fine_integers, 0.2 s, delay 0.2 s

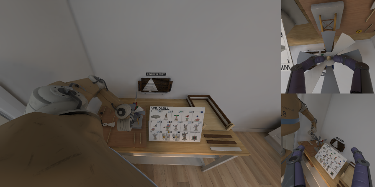R 383 -260 546, 5 100 -7, 96 -3 30, 126, tips 0 -74 146, 0 74 147. L 327 430 227, 61 50 -62, -64 77 0, 19, tips 0 20 131, 0 -16 131. Base. Head 48 41. Camera 71 62 814, 50 56 -66, 74 -67 0
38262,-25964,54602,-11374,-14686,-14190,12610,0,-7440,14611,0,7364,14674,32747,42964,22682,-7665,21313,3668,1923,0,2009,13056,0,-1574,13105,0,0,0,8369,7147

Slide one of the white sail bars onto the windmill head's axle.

38257,-25975,54605,-11382,-14686,-14183,12610,0,-7436,14613,0,7360,14675,32457,42778,22686,-7663,21314,3665,436,0,1384,12698,0,-581,12601,4,1,-2,8362,7146
